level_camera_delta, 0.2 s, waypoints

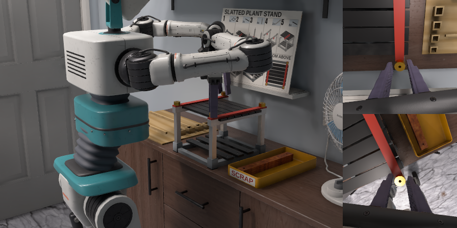R 138 432 1531, 0 100 0, 2 0 -100, 34. L 211 428 1847, 14 99 9, -67 2 74, 34. Base. Camera 642, -1 27 96, 100 2 0

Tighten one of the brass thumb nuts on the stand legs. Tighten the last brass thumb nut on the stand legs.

R500500500500458500500 L500500500494453495500 B500500500
